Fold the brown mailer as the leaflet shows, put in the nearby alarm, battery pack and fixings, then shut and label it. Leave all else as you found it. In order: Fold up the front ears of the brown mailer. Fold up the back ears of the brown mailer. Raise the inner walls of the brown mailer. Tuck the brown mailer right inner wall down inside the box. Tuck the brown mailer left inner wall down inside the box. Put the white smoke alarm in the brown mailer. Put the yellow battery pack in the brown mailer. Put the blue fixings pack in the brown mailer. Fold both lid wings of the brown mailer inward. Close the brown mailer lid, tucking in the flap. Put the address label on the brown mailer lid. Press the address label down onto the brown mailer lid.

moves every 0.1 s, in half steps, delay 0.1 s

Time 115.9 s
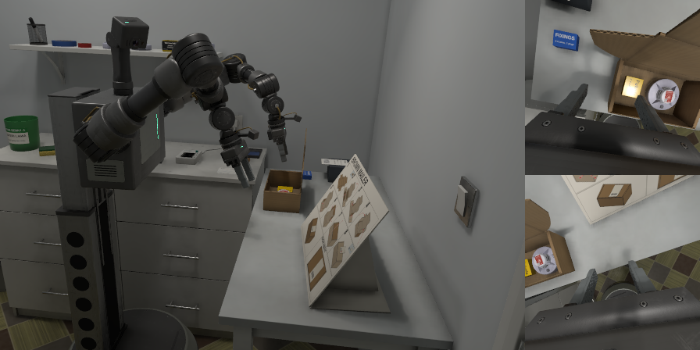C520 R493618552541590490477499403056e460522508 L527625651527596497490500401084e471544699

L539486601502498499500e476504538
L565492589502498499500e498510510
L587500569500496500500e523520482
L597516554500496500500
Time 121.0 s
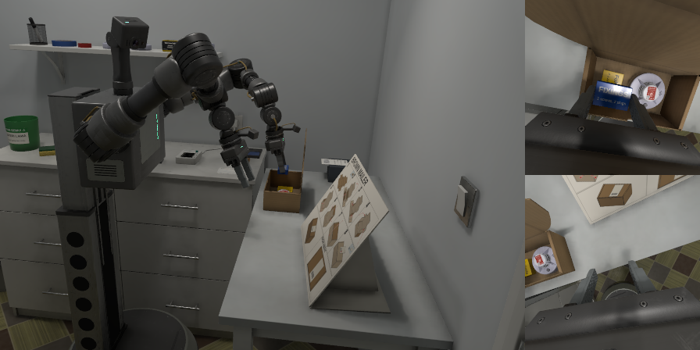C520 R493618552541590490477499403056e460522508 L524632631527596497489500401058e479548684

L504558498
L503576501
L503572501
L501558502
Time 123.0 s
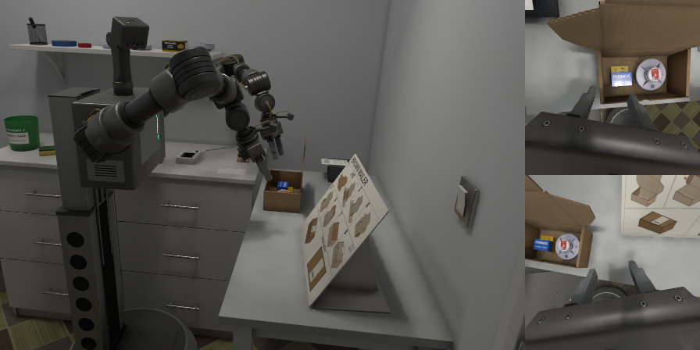C520 R508613559544589514528502404056e460529495 L519622642530594484460497409055e470545702

R534492519503464496500 L503474547493540495500
R534492519501464497500 L512474548495540494500
R533496518501464497500 L521476548495540494500
R532500516503464496500 L526476545494540492500
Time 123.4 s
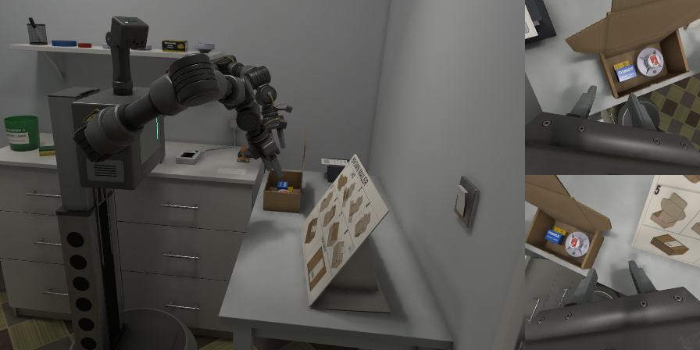C520 R514611563540588526551502414056e461532492 L520617651528592472436496423055e462547716

R534504515503462496500 L528476544492540493500e478502524
R534504515503462496500 L531476541494540492500
R532508516503464496500 L534484535495540494500
R531510514503464496500 L538494524495540494500
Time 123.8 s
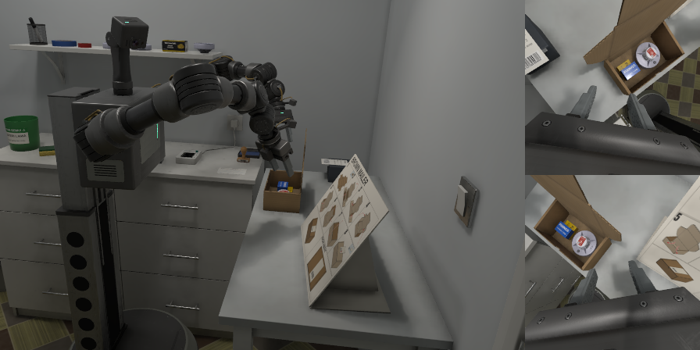C520 R521612566534587537571502430056e463537490 L526612659523589460417496444055e457548721

R533512513501464497500 L545506510495540494500
R533512513503464496500 L548514499494540492500
R531514514503464496500 L550520489494540492500
R530514512503466496500 L549522487495536494500
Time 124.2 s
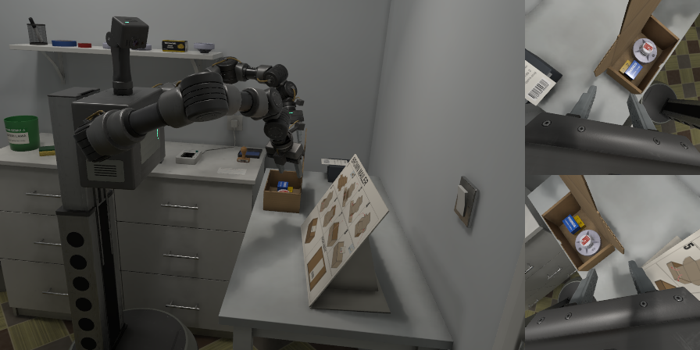C520 R527615569525585546587501450056e466542492 L535614661514586451405498470055e462549715

R520508508501478497500 L532514489497524495500
R508502503
hold
L496496502
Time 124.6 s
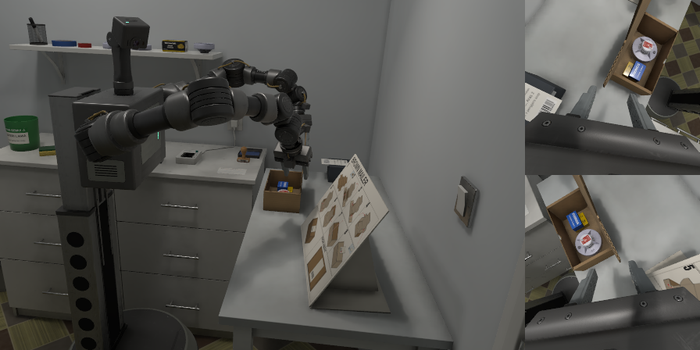C520 R531616570520585549592500462056e469544495 L541616659509585448401500484055e469550707

hold
hold
hold
hold
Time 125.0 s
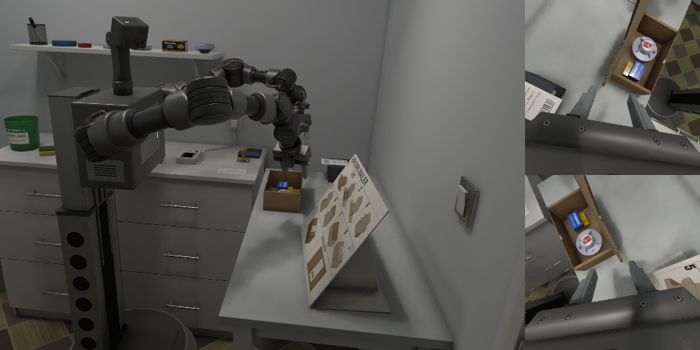C520 R531616571520585549592500462056e469544495 L541616660509585448401501484055e469550707

R501500502 L499502498
hold
R503502501
hold
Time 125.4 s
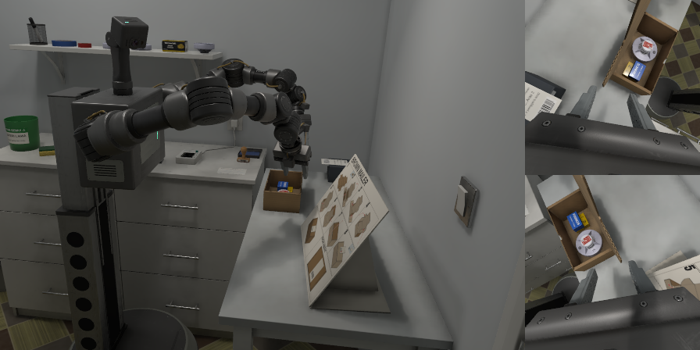C520 R531616571520585549592500462056e469545495 L541616659509585448401501484055e469551707

hold
hold
R503520512 L501518488
R509540524500500500497 L504540476
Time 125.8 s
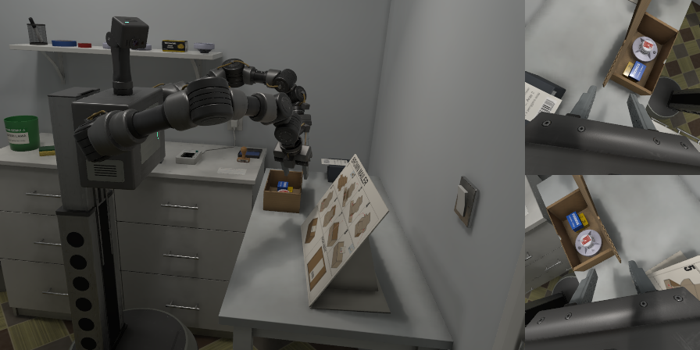C520 R531616571520585549592500462056e469545495 L541616659509585448401501484055e469551707

R515554531 L507554468
R517550527 L510552471498498501500
R509534518500498500500 L506532480
R502512508
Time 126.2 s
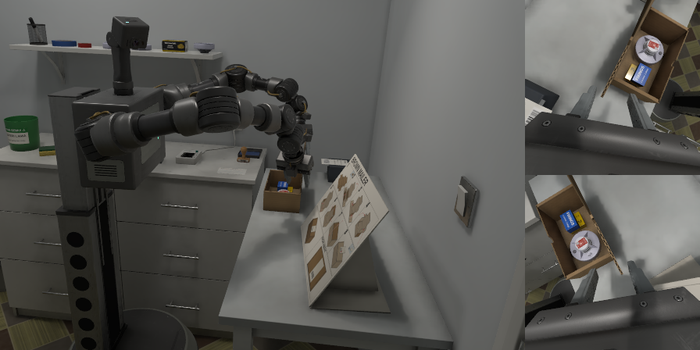C520 R534626576520585549592500462053e473550500 L542626653509585448401500483055e472556706

R498498501
R497498499500502500460 L496498502500500500460
R499500498500502500460 L500500500500500500460
R502500499500500500460 L503502501500500500460
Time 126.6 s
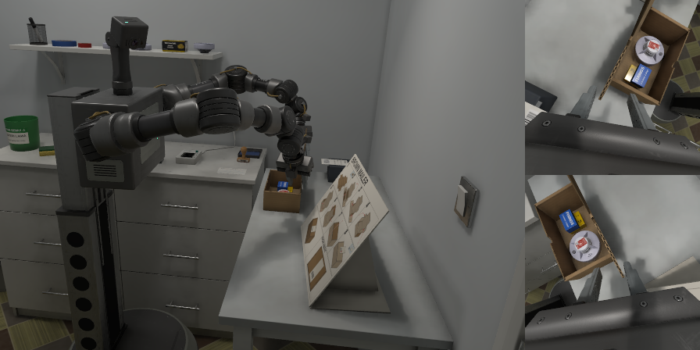C520 R534627577520585549592500462033e474552501 L542627653509585447401500483052e473557706

L500500500500500500460
L498500501500500500469
hold
hold
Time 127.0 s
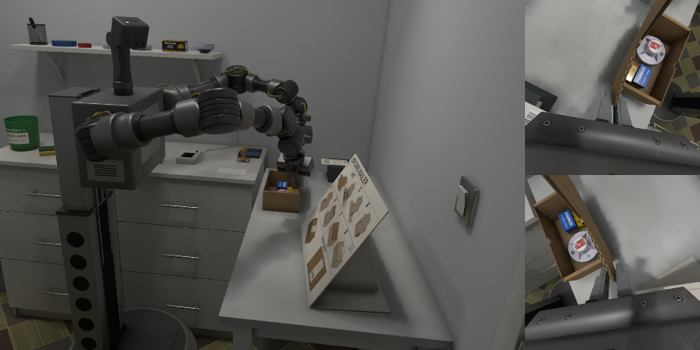C520 R534627577520585549593500462013e474552501 L542627653509584447401500483002e473557706

hold
hold
L500500500
R500500500500504500500 L500500500500496500500
R495500503500516500500 L495500498502484499500
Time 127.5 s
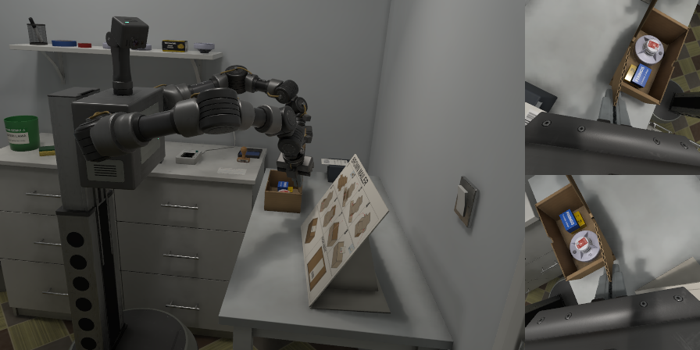C520 R534627577520585549593500463002e474552501 L542627653509585447401500483002e473557705

R489500505500530500500 L488500497502470499500
R484500508501538497500e494488496 L482502495501462497500
R482502509500540496500 L482502495500462496500
R483502510499540494500 L481502493498462496500
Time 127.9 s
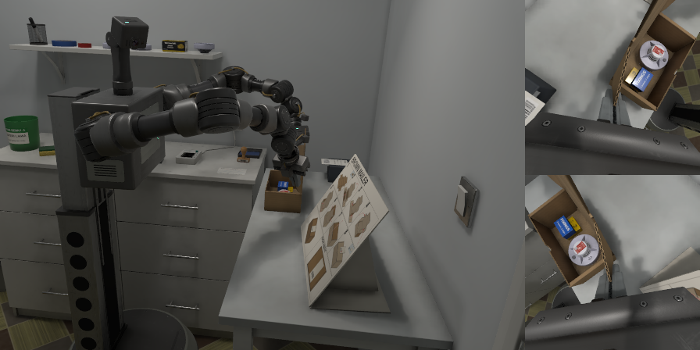C520 R532627578529584545585499447002e473551500 L540627652519584450406501467002e469559712

R485502511499538494500 L483502493497460495500
R485502511501538493500 L484502490497460495500
R486504513502538495500 L484502490497462495500e484502519
R486504513502538495500 L484504490497462495500e490500511
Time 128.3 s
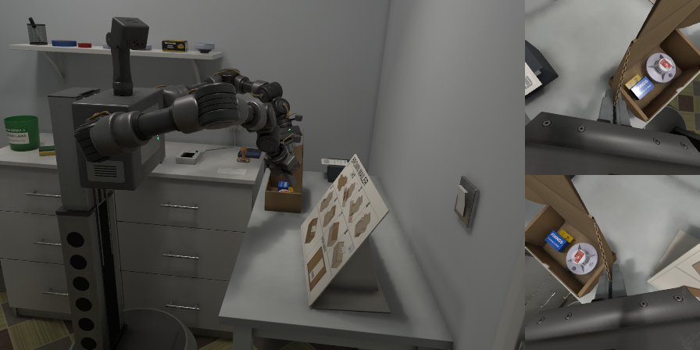C520 R529627580544582535567496426002e473548503 L537627651536583456419504442002e463561719

R489504514502538495500 L486504489497462493500e495498504
R489504514501540493500 L487504486495462494500
R490504516504540494500 L487504486495462494500
R490504516504538494500 L489504485495462494500
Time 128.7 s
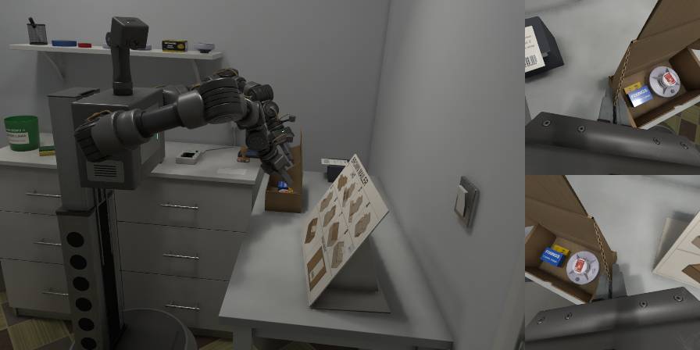C520 R527628583556580523544495411002e475547512 L534628649550580466438506422002e462561721

R493504517504538494500 L489504485495462494500
R493504517504538494500 L490504485493462495500
R494504516505538493500 L490504485493462495500
R495504518505538493500 L492504484493462495500
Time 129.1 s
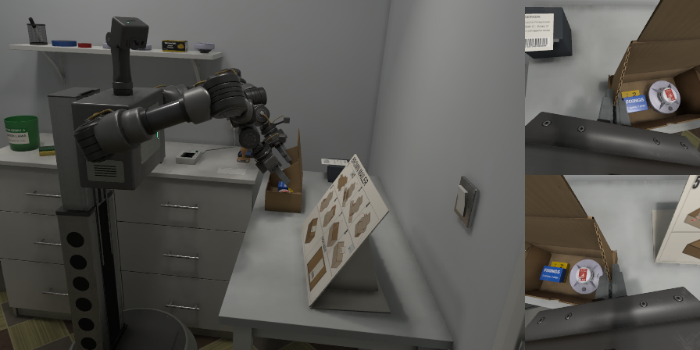C520 R525629586564576509518496402002e476546527 L531629646561576478461505408002e466561716

R497504517505538493500e487492588 L494504483493462495500
R497504517507538492500e481486594 L496504482491462495500
R496506515506536490500e481496585 L495506485492464493500
R494512512503524479500 L493512490493476481500
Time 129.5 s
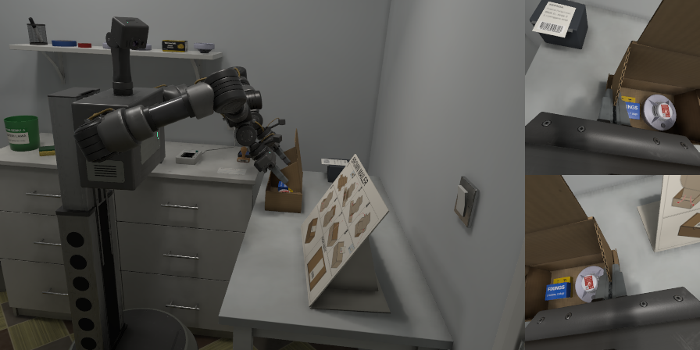C520 R525629589569573494491500400002e474545544 L530629643569572492487500401002e473558706

R491518504498510468500 L491520495494492469500
R491524500495498462500 L489524501498504463500
R491524500493492466500e485528567 L491524504500506467500e505548511
R493518499494494478500e487516551 L493518503499504480500e501536511
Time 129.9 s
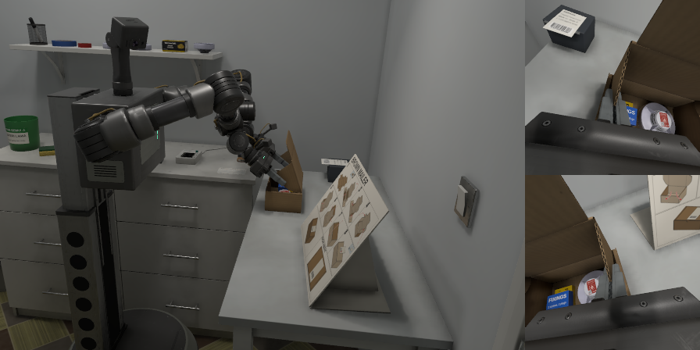C520 R523632590580558487482504402002e472549558 L529632642582558495496497400002e477562700

L496508502499502494500e498514510
L500504500
hold
hold
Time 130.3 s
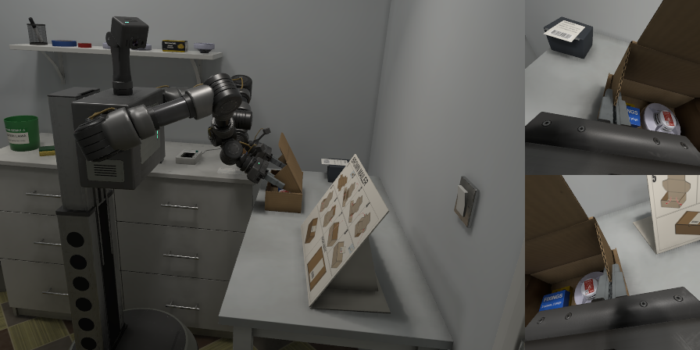C520 R523634590586549488485503401002e470551565 L528634642587548493494498400002e477567701

hold
R500504500499500503516
hold
hold
hold
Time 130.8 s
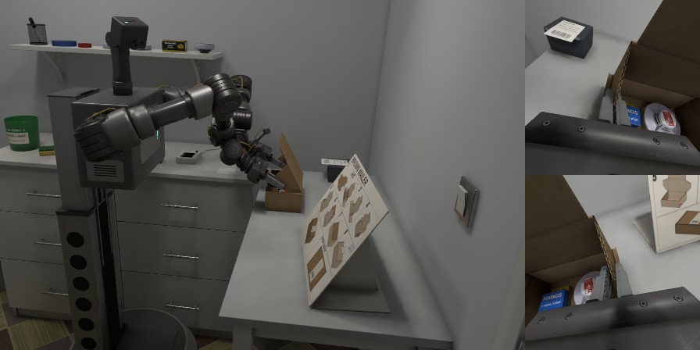C520 R523634590586549488485502401018e470552565 L528634642587549493494498400002e477567702

R493494499498494501500
R477484498496484500500
R462474498494474501500
R449468500496466502500
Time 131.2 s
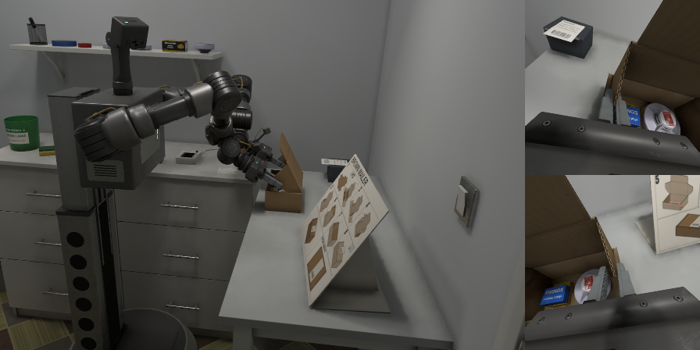C520 R519632590587550493492500400018e470550563 L528634642587549493494498400002e477567702

R454464491504474505500e488440461
R470464474517496512500e482428453
R487464460525516519500e485434436
R494462456528524522500
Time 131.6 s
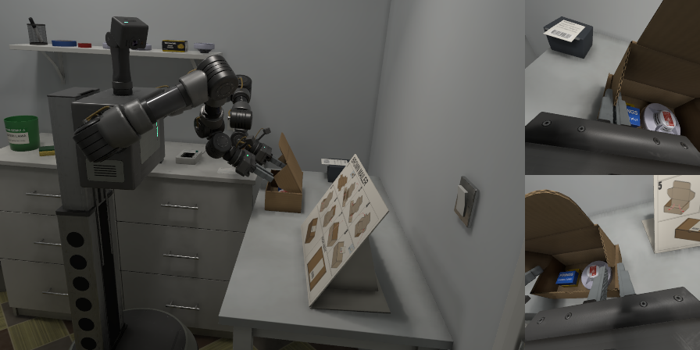C520 R512625587584554506503506400018e467538556 L528634642587549493494498400002e477567702

R497462457528524522500
R501462464528524522500
R508464474528524522529
R516464483527524520500
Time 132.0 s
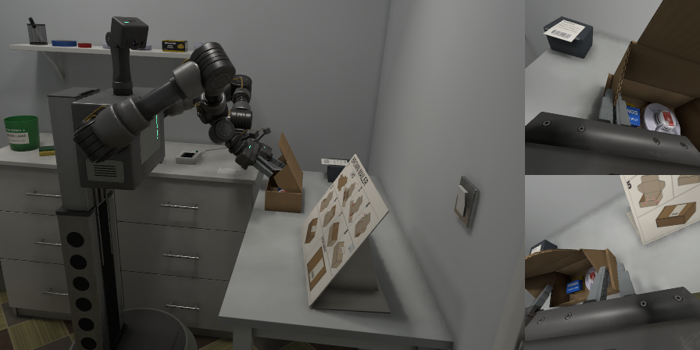C520 R511618579576565504484525405018e466528539 L528634642587549493494498400002e477567702

R526462494527524520500
R532462502526524521500
R537462509528524522500
R541462511528522522500
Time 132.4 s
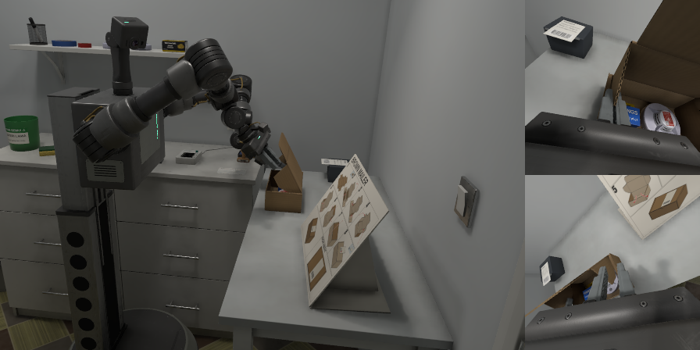C520 R516610578567574505464538415018e465526525 L528634642587549493494498400002e477567702

R542462513528522522500
R541464516527522520500
R540466519527524520500
R535468523527524520500
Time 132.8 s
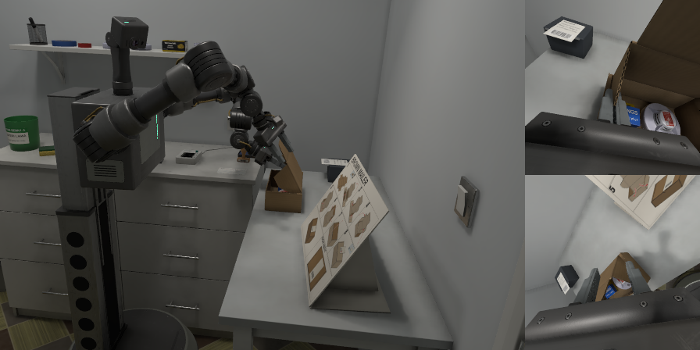C520 R524602581557582511445547431047e465527519 L528634642587549493494498400002e477566702

R530472530527524520500
R524478537527524520500
R519484544527524520500
R511488550527524520500e510514526
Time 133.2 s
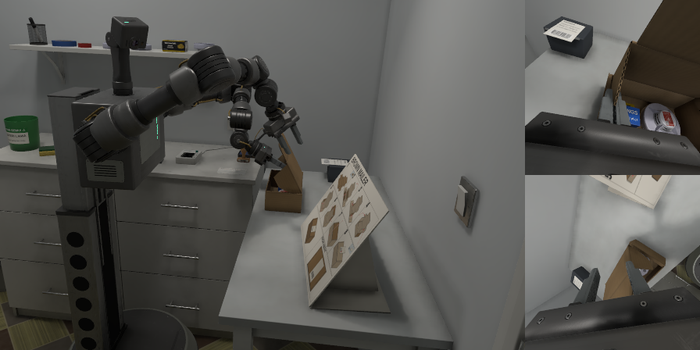C520 R530597587547587518428549451047e467529521 L528634642587549493494498400002e477566702

R505492557529524519500e510516531
R503496563529522519500e513520532
R502500565528522522500
R501500566528524522500
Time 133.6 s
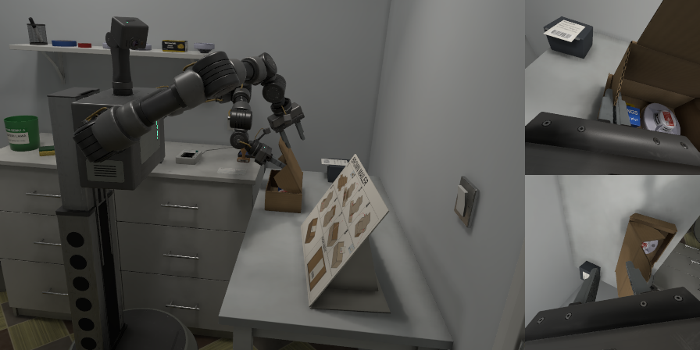C520 R531596599538588528415545474047e469533527 L528634642587549493494498400002e477567702

R499500567527524520500
R501498566527524520500
R501498566527524520500
R501500566527522520500
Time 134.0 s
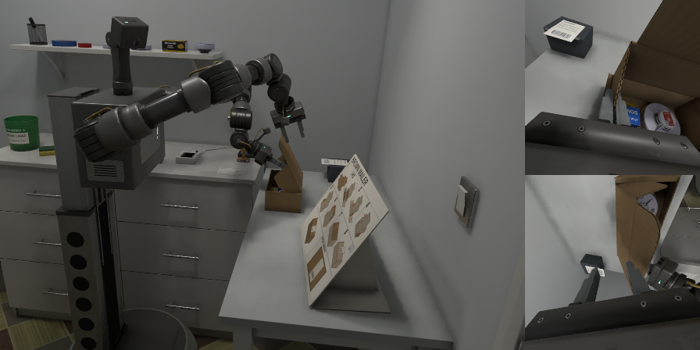C520 R532595612531587540406535497047e472539535 L528634642587549493494498400002e477566702

R492504553522518518500
R476514529514510515500
R465524510506504513500
R465534501502500513500
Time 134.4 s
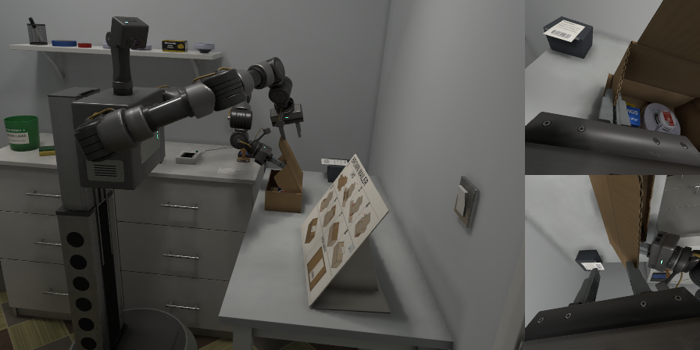C520 R529597621525584548403523511047e474544539 L528634642587549493494498400002e477566702

R471542500501498515500
R480552501502498517500
R488556499500498518500
R499558498499500516500
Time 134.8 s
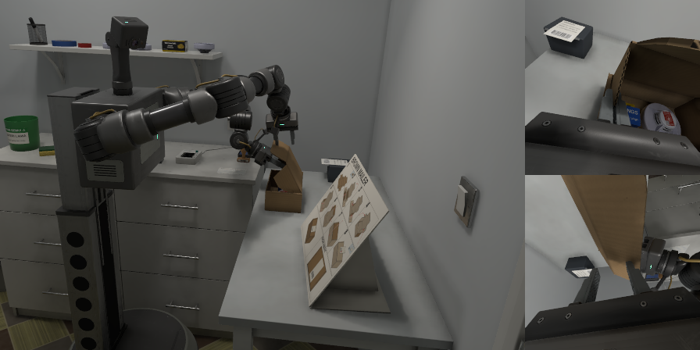C520 R523604622516585550401512511048e476549537 L528634642587548493494498400002e477567702

R507552497500500513500
R514546498501500511500
R517536498499500507500
R517532498499500507500
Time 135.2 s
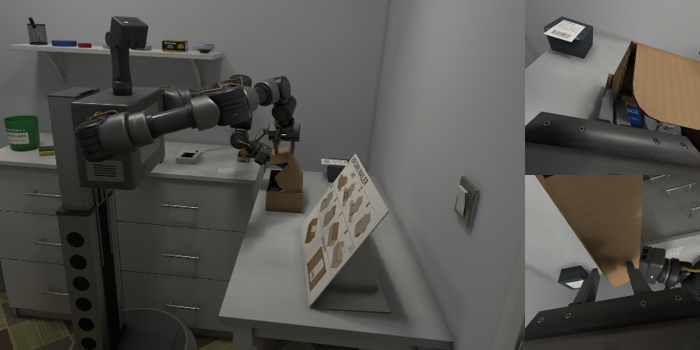C520 R524613622507586550401502511048e478555539 L528634642587549494494498400002e477567701

R517530498500500504500
R517532498500500504500
R515528499500500504500
L499502498
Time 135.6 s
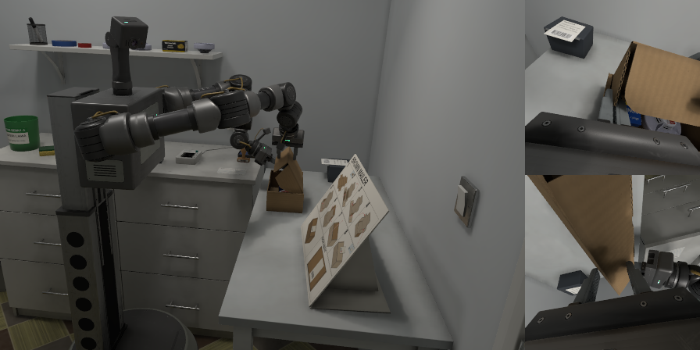C520 R526618621503586551401497511048e478558542 L528634642587549494494498400002e477567701

R504510500
hold
hold
L499502498499500503516
hold
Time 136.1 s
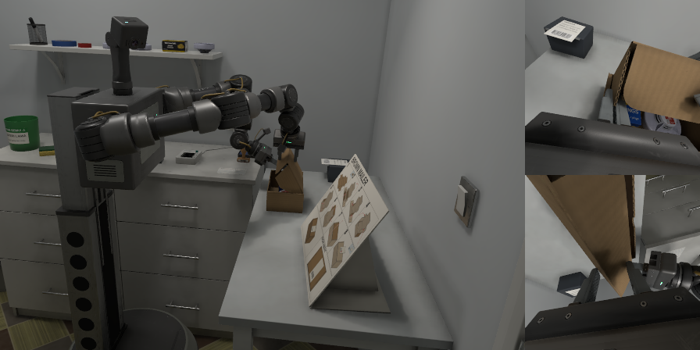C520 R527619621502586551401496511048e478559544 L528634642587549494494498400002e477566701

hold
hold
hold
hold
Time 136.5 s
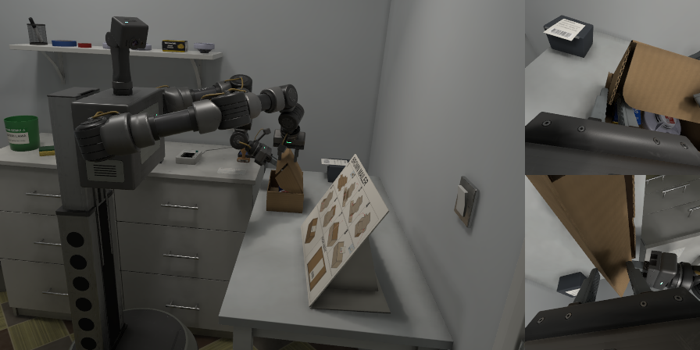C520 R527619621502586551401496511048e478559544 L528634642587549494494498400018e477566701

L493494503501506502500
L479486508504516500500
L463476511506528499500
L448470512504536500500
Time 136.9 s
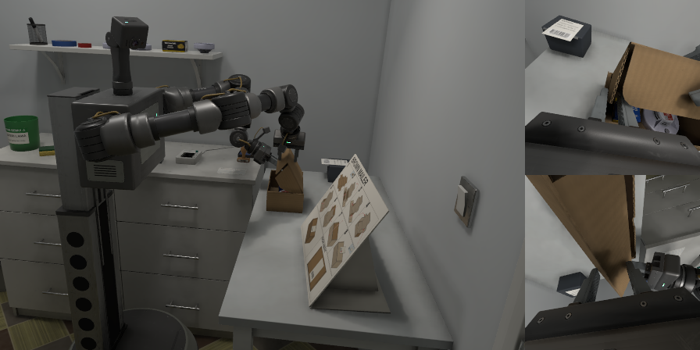C520 R527619621502586551401496511048e478559544 L526633643586550490490499401018e474567706

R497510499497500493500 L457468521493530503500
R491518500497500479500e507502459 L481472540477514509500
R485524501496500469500 L503478556468502513500
R482526500497500466500 L512480563466498516500
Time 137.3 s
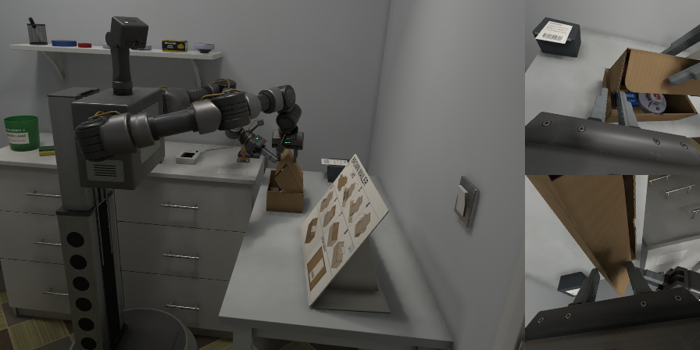C520 R526620622507587550401502511048e479559540 L518628647582551474473494404018e456574729

R482526500495500467500 L517484563465496519500
R485526501495500467500 L520486561463496520500
R485528501494500465500 L528490558463496520507
R487528500496498464500 L533492551464496517500
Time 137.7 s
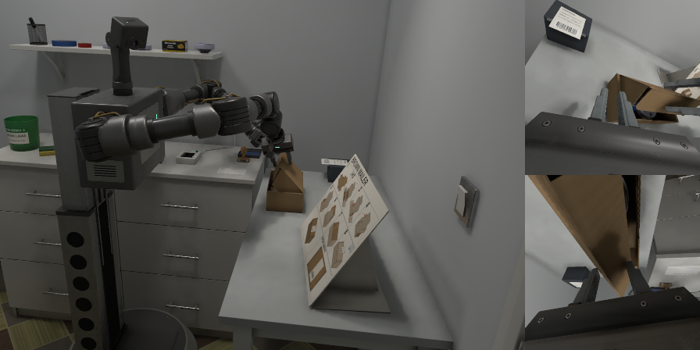C520 R522624622527584547404525511048e480561532 L522624660576554463477468408018e439577741

R487530500496498464500 L542494546465494519500
R489530501497498466500 L549496543465494519500
R482528500497500479527 L556498538465494519500e507498497
R470524501499500503500 L557504535467496518500
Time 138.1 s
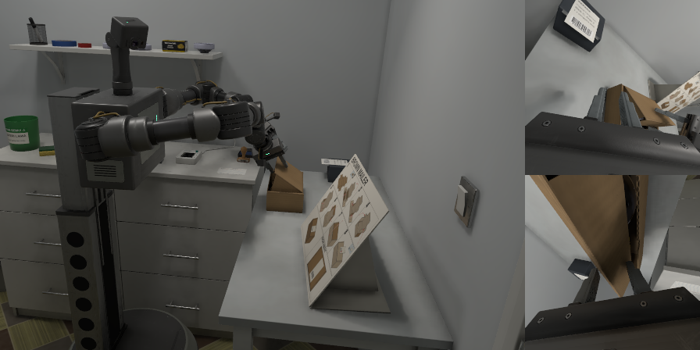C520 R519629622547576546413548510048e481564530 L530623670570553452486444418025e434578744

R466520503500498524500 L556504533467496518500
R472520502503498534500 L550508531465494519500
R480524501503498534500e502510499 L543508526464494517500
R487528500501500530500e502514499 L537512522464494517500
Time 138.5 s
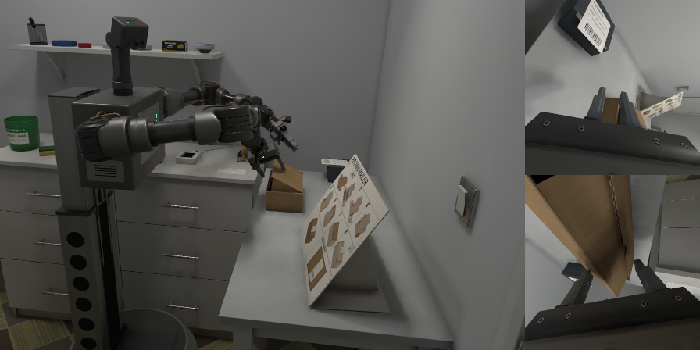C520 R514633623540579546409539510076e481566530 L541623676565549442498425434025e438579742

R491526500500500524500 L533512522467494518500
R494526501501500520500 L532512520467494518500
R497522499 L533512518465496519500
R498518501 L530516517465496519500
